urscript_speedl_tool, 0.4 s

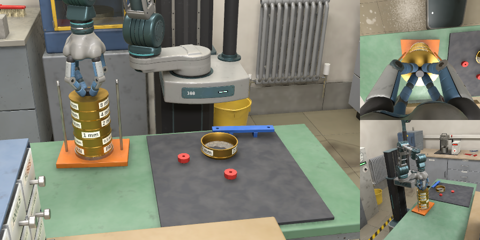R -255 492 1181, 0 100 0, 75 0 -67, 20, tips 0 -19 157, 19 0 157, 0 20 157, -20 0 157. Base. Camera 707, 0 45 89, 100 0 0

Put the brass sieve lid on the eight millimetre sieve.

speedl(in_tool([0.005, 0.002, -0.058, 0.00, 0.00, 0.00]), a=5)
rq_move(151)
set_thumb([0.000, -0.061, 0.000])
set_index([0.066, 0.000, 0.000])
set_middle([0.000, 0.066, 0.001])
set_ring([-0.066, 0.000, 0.001])
set_base([0.000, 0.000, 0.000])
